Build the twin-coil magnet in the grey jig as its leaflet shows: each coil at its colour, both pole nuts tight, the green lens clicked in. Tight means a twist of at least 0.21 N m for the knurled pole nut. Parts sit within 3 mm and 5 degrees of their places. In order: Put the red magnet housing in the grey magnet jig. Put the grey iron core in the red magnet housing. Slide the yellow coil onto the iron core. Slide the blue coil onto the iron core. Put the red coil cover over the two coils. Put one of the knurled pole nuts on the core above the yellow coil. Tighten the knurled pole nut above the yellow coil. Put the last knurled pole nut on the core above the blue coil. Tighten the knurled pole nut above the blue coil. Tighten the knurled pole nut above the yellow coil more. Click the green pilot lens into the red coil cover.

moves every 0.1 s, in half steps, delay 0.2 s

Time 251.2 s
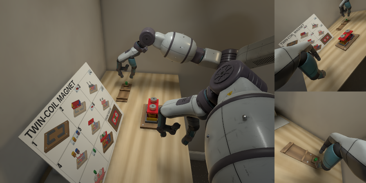C533 R485626488501600500401501515012t522533652i524577653m508554591e620596468 L531606351500600500590500457029t522476654i522408655m509446592e538558225

hold
Rt499498501
hold
hold
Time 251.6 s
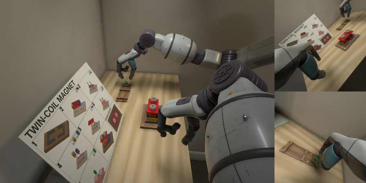C533 R485627488501600500401501516016t522532653i523583654m508554593e620597468 L531606351500600500590500457029t522476654i522408655m509446592e538558225

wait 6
R500508500
R500516500
R500522500
R500522500
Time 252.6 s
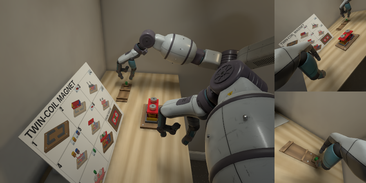C533 R485628488501600500401501516017t521532653i523584654m508554593e620597468 L531606351500600500590500457029t522476654i522408655m509446592e538558225

R500522500
R500520500
R500516500
R500512500t500504500
